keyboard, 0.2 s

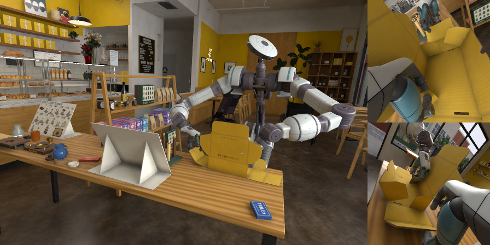R 103 456 1307, 20 94 -28, 56 -34 -76, 35, tips 22 20 139, 23 96 140, 9 54 93. L 362 492 1146, 0 100 1, 100 0 -9, 0, tips 25 -48 132, 28 -67 134, 9 -56 76. Base. Camera 530, 1 21 98, 100 -4 0

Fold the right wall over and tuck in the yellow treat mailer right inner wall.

R> d17 r21 w2 k3 q6 l2 x1
